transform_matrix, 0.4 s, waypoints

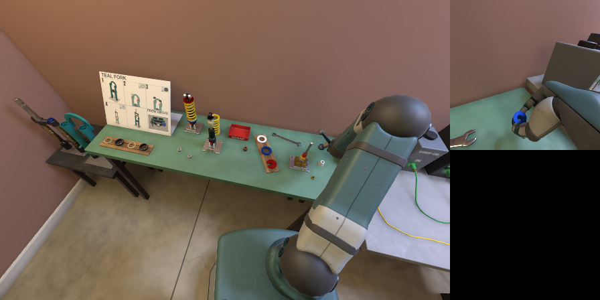R 601 -300 77, 45 20 -87, 42 -91 0, 12, tips 15 26 124, 16 62 125, 6 44 64. Base. Camera 14 176 798, 60 3 -80, 4 -100 0
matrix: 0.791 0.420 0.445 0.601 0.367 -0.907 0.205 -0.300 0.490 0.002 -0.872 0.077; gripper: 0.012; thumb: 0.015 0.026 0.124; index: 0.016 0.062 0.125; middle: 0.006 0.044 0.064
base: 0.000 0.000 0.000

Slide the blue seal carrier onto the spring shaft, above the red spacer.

matrix: 0.785 0.436 0.440 0.567 0.381 -0.900 0.212 -0.266 0.488 0.001 -0.873 0.155; gripper: 0.000; thumb: 0.016 0.036 0.122; index: 0.017 0.053 0.122; middle: 0.006 0.045 0.062
